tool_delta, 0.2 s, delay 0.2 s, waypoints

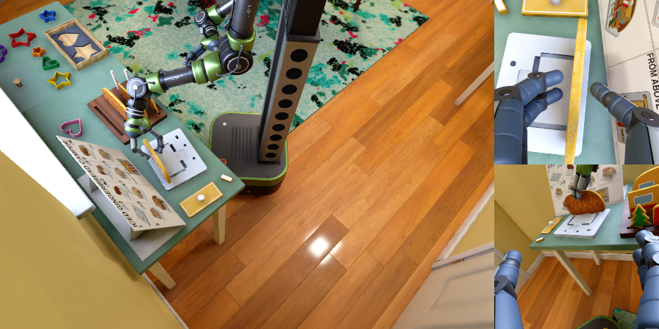R -117 1001 1002, -28 22 -93, -88 32 34, 126, tips 0 -75 146, 12 74 147, -12 74 147. L -274 1055 608, 38 80 -46, -81 4 -59, 31, tips 0 24 145, 12 -23 147, -12 -23 147. Base. Camera 1927, 6 88 47, 100 -7 0

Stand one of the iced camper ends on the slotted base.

R499501501500500500500 L503500484499500500501t500501500i500500500m500500500 B500500500
